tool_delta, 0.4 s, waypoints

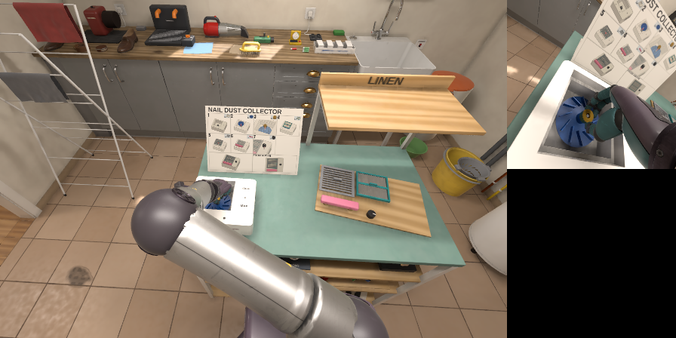R -142 792 512, 0 100 -1, 26 1 97, 14, tips 11 32 123, 25 64 126, 6 58 123, -10 41 56, -22 42 51. Base. Camera 847, 0 76 64, 100 0 0

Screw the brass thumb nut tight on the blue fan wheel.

R504500500500500503486t514515495i497486495m500498499r499502499l500500500 B500500500
